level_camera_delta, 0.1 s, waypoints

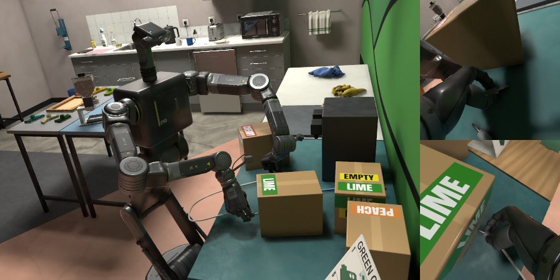R 43 799 1077, 39 88 27, -2 30 -95, 8, tips 9 33 123, 22 54 123, 5 58 124, -10 43 56, -22 42 51. L 187 837 1401, 10 99 7, 54 1 -84, 12, tips 15 -33 124, 24 -60 124, 7 -60 125, -10 -43 56, -22 -42 51. Base. Camera 857, -5 42 91, 99 13 0

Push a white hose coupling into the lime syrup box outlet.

R502502501500500500492t509522494i500494499m501493498r500500500l501498502 L502501499501500500488t503479493i497511496m499509496r500500500l501501500 B500500500
